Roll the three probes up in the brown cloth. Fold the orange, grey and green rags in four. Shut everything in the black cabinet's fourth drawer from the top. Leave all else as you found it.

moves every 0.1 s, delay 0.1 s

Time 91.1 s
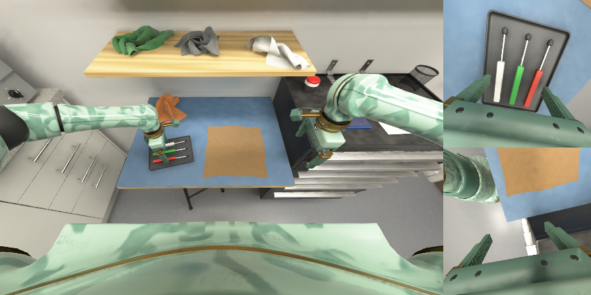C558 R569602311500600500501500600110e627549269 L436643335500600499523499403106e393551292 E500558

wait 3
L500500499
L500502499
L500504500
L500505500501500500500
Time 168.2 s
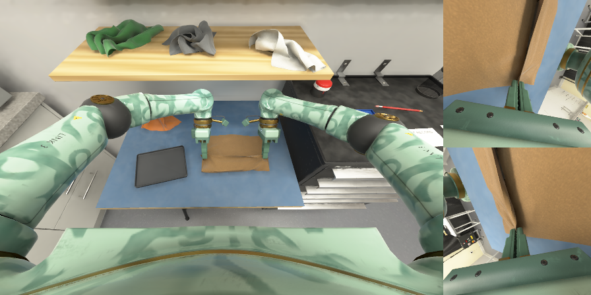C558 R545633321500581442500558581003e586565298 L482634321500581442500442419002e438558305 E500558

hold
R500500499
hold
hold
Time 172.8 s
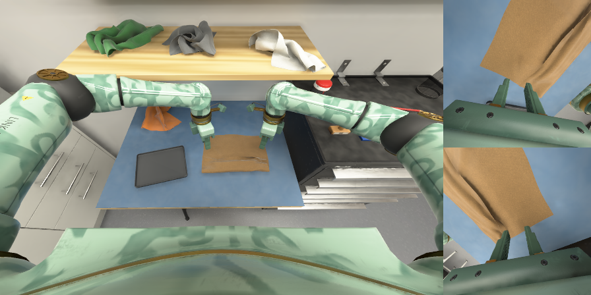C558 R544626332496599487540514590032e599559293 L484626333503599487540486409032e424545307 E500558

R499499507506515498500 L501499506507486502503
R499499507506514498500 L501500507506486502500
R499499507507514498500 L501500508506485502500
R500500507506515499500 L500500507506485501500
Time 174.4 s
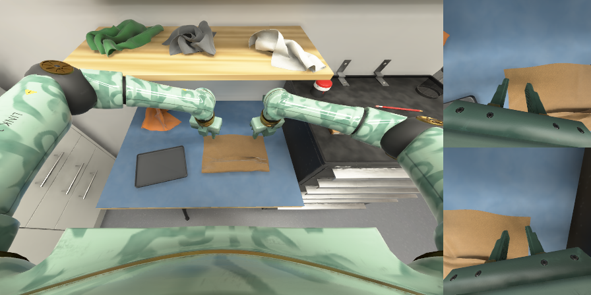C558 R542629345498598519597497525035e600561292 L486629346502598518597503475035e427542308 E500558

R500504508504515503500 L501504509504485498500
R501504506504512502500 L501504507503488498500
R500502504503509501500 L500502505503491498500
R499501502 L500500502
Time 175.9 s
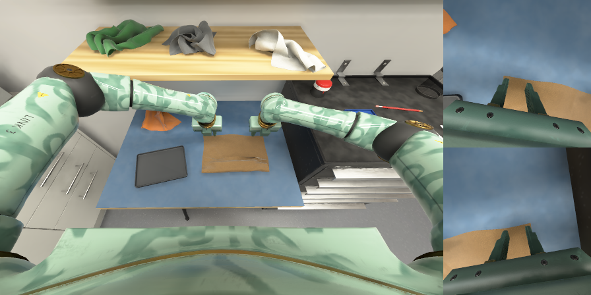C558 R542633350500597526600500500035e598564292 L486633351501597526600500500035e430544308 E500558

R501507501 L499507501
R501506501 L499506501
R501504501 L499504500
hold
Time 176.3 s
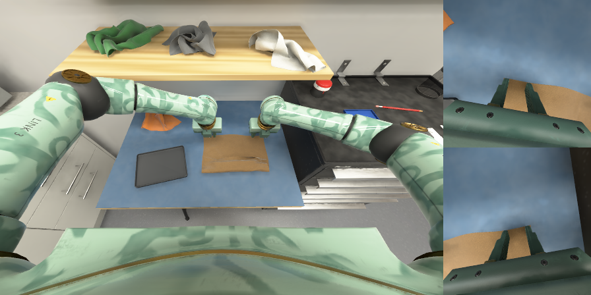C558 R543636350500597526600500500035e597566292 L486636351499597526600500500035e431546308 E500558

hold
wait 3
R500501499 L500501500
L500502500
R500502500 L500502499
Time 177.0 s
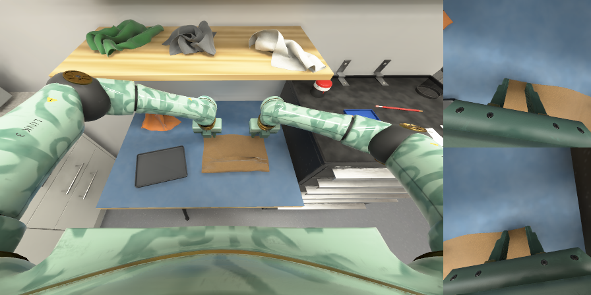C558 R543636350500597526600500500035e597566292 L486636351499597526600500500035e431546308 E500558

R500502500 L500502499
R499503499 L500502500
L500503500500500500497
R500503500
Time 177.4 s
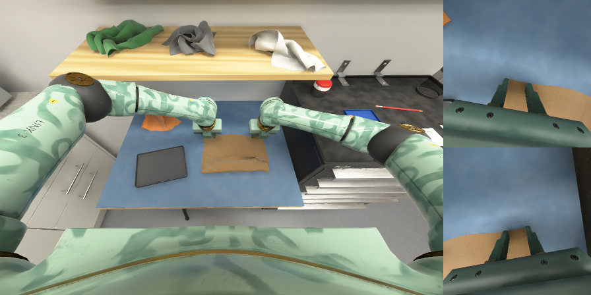C558 R543638350500597526600500500035e597567292 L486637351499597526600500500035e432547308 E500558

R500503500500500500497 L500502500500500500490
R500503500500500500509
R500502500 L500502500500500500509
hold
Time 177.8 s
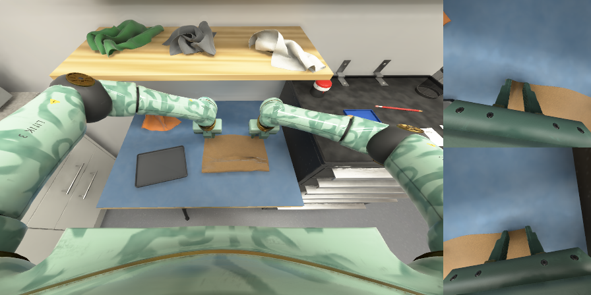C558 R543638351500596526600500500035e596567292 L486637352500597526600500500025e432547308 E500558

R500502500500500500490
hold
R500502500500500501503
hold
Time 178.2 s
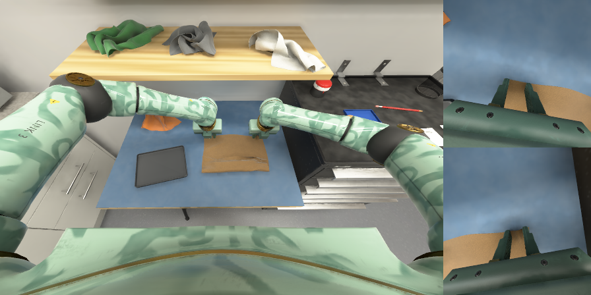C558 R543638350501596526600499500025e596567292 L486637351500597526600500500033e432547308 E500558

hold
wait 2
R500502500500500500496 L500503500500500500496
R499502500 L501502500
R498502500499500500492 L502502500500500500495
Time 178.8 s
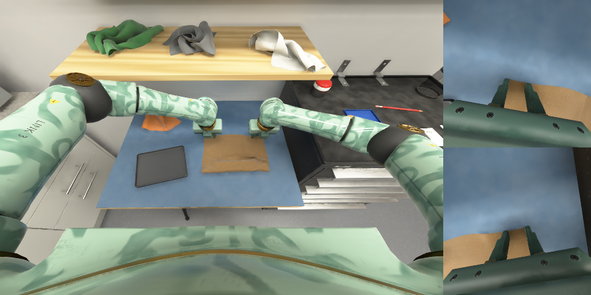C558 R543638351500596527600500500033e597567292 L486637352500597526600500500030e432547308 E500558

R497502500 L502502500
R496502500500500500496 L502502500500500500495
R496502499 L503502500
R496502499500500501495 L503502500500500500496
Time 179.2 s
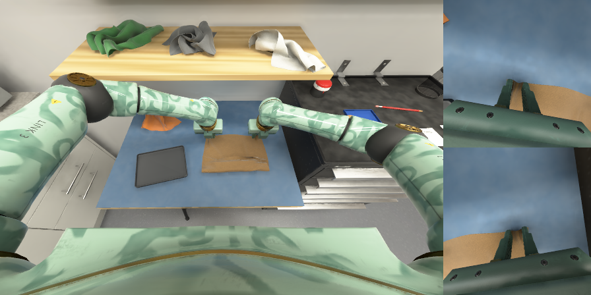C558 R542638351500597526600499500022e596567292 L487637351499596526600501500021e433547308 E500558

L504502500
R497503500500500500495 L503502500500500500495
R496502500 L503502500
R496502499500500501494 L503502500500500499494
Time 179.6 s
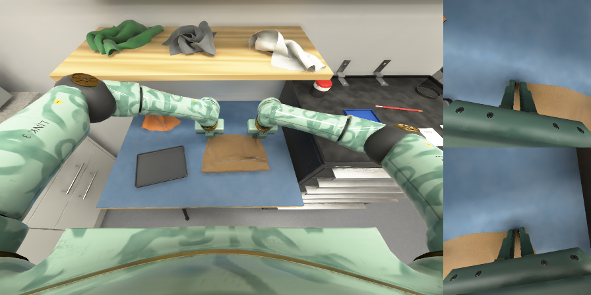C558 R541638351500596526600499500013e595567292 L488637352499596526600501500012e434548308 E500558

R495502500499500501494 L505502500500500499494
L504503500
L503502500
hold
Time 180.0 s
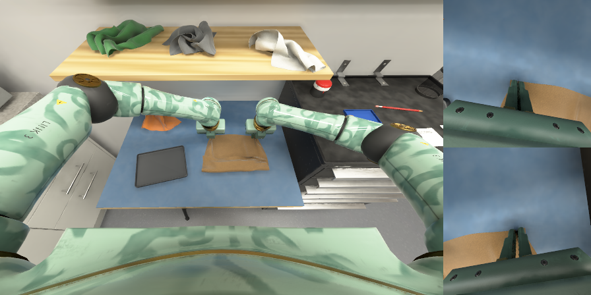C558 R540638351500597526600500500007e594567293 L489637352499596526600501500002e435548308 E500558

hold
hold
R499500497501500500500 L501500498
R499497495502500500500 L500497495
R500493492502500501500 L500493492502500500500
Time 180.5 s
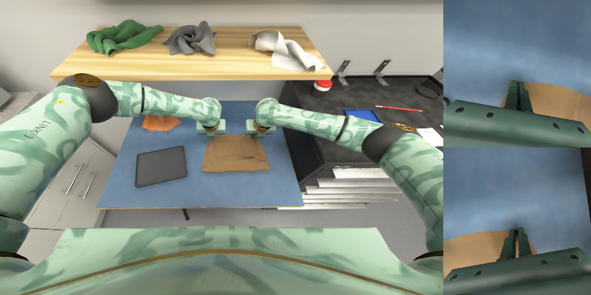C558 R539637350500596527600500500007e594567292 L489637351500596526600500500002e435548308 E500558

R500489490503499501500 L500490490503500499500
R500488490503500500500 L500489489503500499500
R500488490503500500500 L499488490502500500500
R500487490503500500500 L499488490502500501500
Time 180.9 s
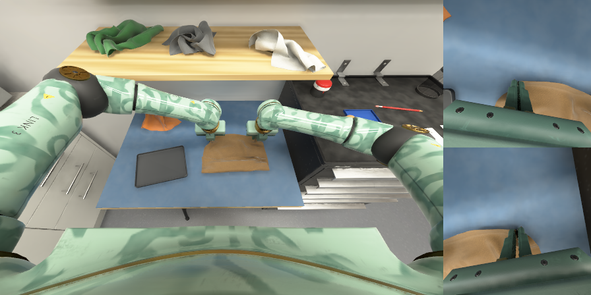C558 R539633346500595531600500500007e598566291 L489633347501595530600499500002e432544308 E500558

R500487490 L500487490502500500500
R501488490502500500500 L500487490503500500500
R500488490503500500500 L500488490503500500500
R500488490503500500500 L500489489503500500500
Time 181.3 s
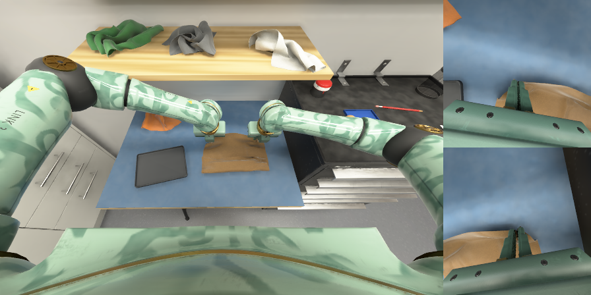C558 R539628342499594534600501500007e602564289 L489628343500594534600500500002e429540308 E500558

R500489489503500500500 L500489489503500500500
R500489488504500500500 L500489489504500500500
R500489488504500500500 L500489489504500500500
R500490488503500500500 L500490488503500500500
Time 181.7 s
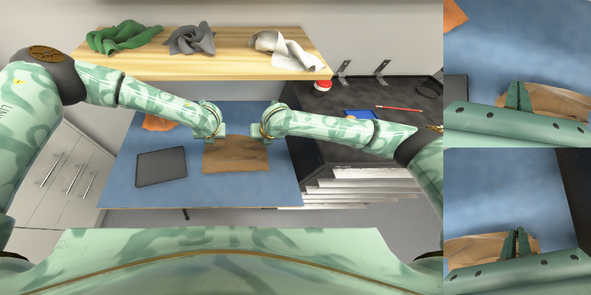C558 R539623337499592540600501500007e605563288 L489623338501592539600499500002e428536308 E500558

R500490488503500500500 L500490488503500501500
R500491488504500499500 L500491487503500501500
R500492487504500500500 L500491487504500500500
R500492486503500500500 L499491487504500500500
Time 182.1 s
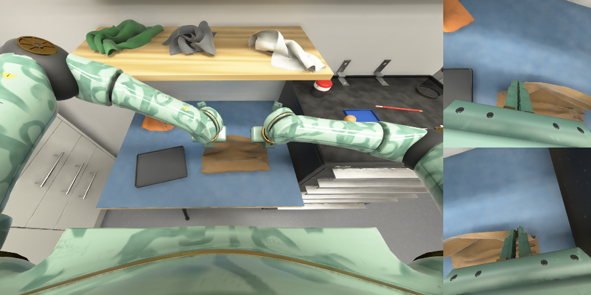C558 R539619332500590544600500500007e607562286 L489619333500590543600500500002e427533308 E500558

R500492486503500500500 L500492486503500500500
R500492486503500500500 L500492486503500500500e505493500
R500492486503500500500 L500493486503500500500e504491501
R500493485503500500500 L500493485503500500500
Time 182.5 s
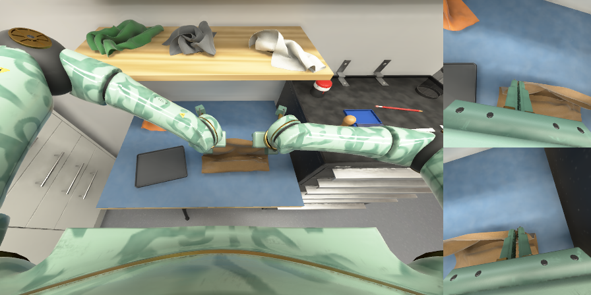C558 R539616326499587548600501500007e609562284 L489616327500588548600500500002e428531308 E500558

R500495486503500500500 L500495485503500500500
R500496486503500500500 L500495486504500500500
R500498485503500499500e501501497 L500498485503500501500
R500499485503500499500e501502497 L500500485503500501500e505508501
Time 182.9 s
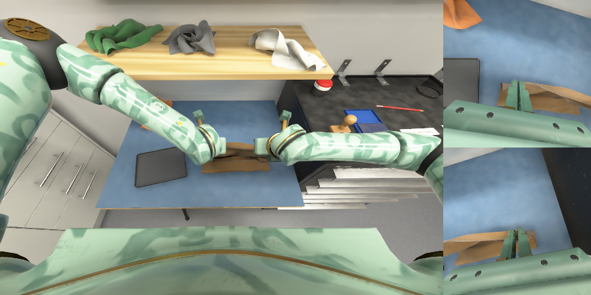C558 R539613320499585552600501500007e611563283 L489613321501585552600499500002e430528308 E500558

R500501485504500500500e501504496 L500501485503500500500e500517501
R500503485503500500500e501507495 L500502485503500500500e498522500
R500503485503500500500e501508494 L500502485503500500500e499522500
R500503484503500500500 L500504485504500500500e500524499
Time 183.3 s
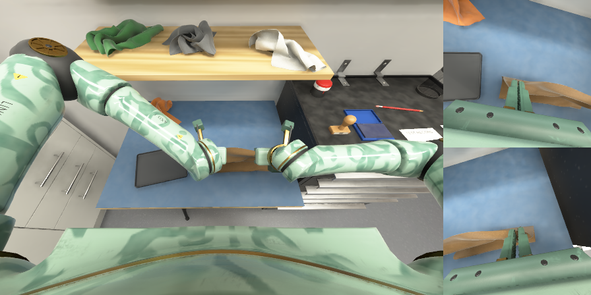C558 R539614314500582557600500501007e611565281 L489614315500583556600500500002e430534309 E500558

R500504484503500500500 L500505485504500500500e501525498
R500505485503500500500 L500505486503500500500e501524497
R500505487503500500500 L500503491e501516498
R500503492 L500501496
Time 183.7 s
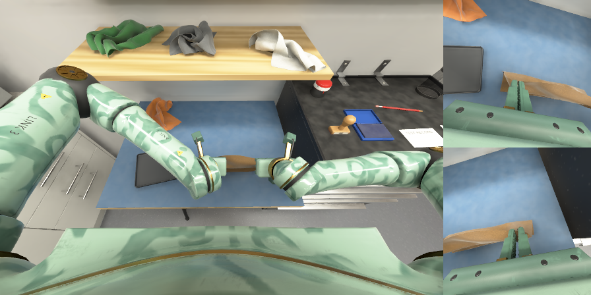C558 R539616308500580560600500501007e611569278 L489616309500580559600500499002e430544308 E500558

hold
hold
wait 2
R500499502 L500500502 B499500500
R500499505 L500500505 B496500500
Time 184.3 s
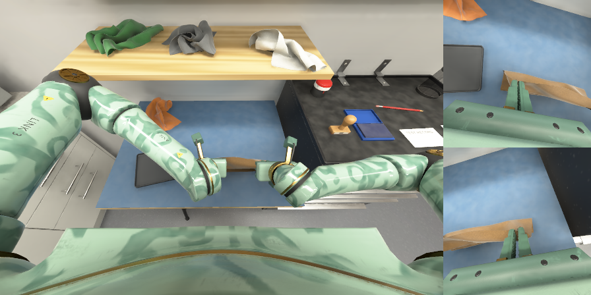C558 R539616306499579561600500501007e611570277 L489616308500580560600500499002e430545308 E500558

R500500507 L500499507 B493500500
R500500508 L500499508 B490500500
R500499511 L500499511 B488500500
R500499513 L500500513 B486500500
